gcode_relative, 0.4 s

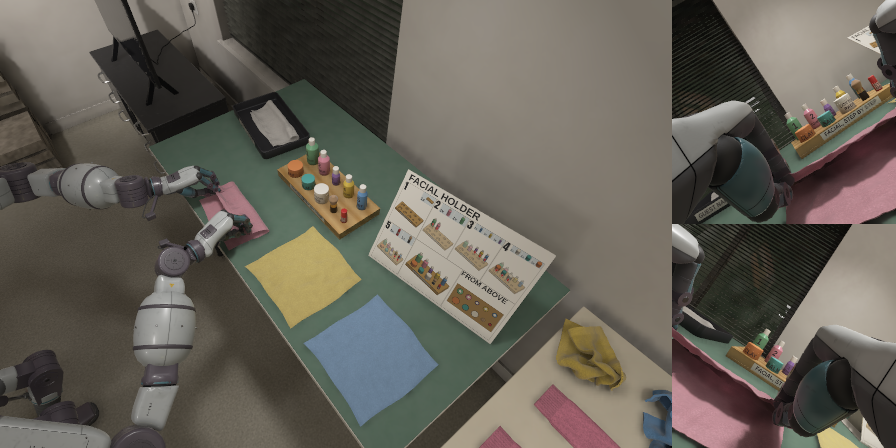R 906 -91 52, 66 10 -74, 73 11 67, 0, tips 20 46 154, 26 60 154, 6 62 154. L 915 109 52, 66 -12 -75, -73 14 -67, 0, tips 17 -45 151, 26 -60 154, 6 -58 153. Base. Camera 684 -863 1054, 37 48 -80, 79 -61 -1

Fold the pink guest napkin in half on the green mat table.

T1 G91 G1 X-24.1 Y7.7 Z-12.9 A0.5 B-4.1 C-1.6 S0.0
T2 G91 G1 X-9.8 Y6.7 Z-12.4 A-0.8 B-4.3 C-2.2 S0.0
